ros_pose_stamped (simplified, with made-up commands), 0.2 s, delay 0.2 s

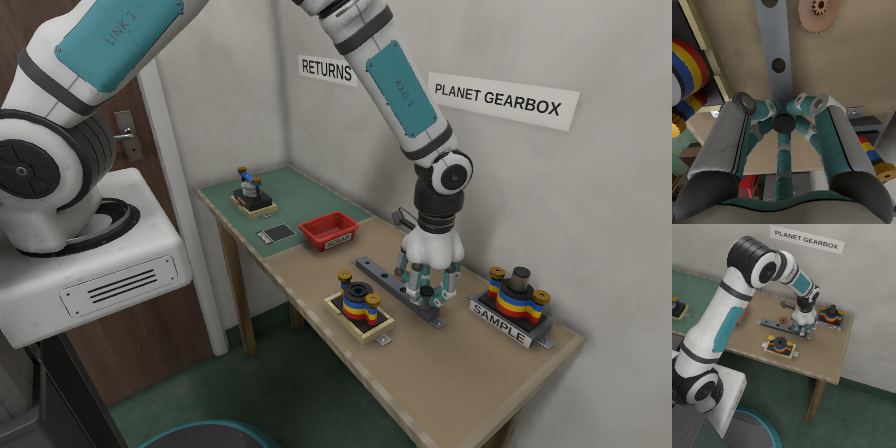R 539 -209 50, 0 0 -100, 50 -87 0, 22, tips 0 -20 146, 19 -6 145, 12 15 146, -11 16 146, -18 -6 146. Base. Camera 106 -549 511, 49 72 -50, 82 -57 -2
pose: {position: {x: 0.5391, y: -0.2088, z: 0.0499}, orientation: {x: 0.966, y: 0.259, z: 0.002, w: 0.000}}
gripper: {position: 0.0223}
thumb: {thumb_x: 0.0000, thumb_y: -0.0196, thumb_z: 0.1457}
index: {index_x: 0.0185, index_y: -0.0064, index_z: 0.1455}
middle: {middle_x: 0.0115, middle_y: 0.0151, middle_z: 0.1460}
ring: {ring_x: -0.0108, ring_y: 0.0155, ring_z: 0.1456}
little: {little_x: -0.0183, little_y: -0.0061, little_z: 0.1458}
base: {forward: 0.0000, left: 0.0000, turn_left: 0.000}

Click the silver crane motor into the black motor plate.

pose: {position: {x: 0.5371, y: -0.2078, z: 0.0885}, orientation: {x: 0.966, y: 0.259, z: 0.002, w: 0.000}}
gripper: {position: 0.0078}
thumb: {thumb_x: 0.0000, thumb_y: -0.0105, thumb_z: 0.1409}
index: {index_x: 0.0065, index_y: -0.0024, index_z: 0.1390}
middle: {middle_x: 0.0029, middle_y: 0.0036, middle_z: 0.1386}
ring: {ring_x: -0.0030, ring_y: 0.0047, ring_z: 0.1381}
little: {little_x: -0.0055, little_y: -0.0015, little_z: 0.1383}
base: {forward: -0.0002, left: 0.0001, turn_left: 0.000}
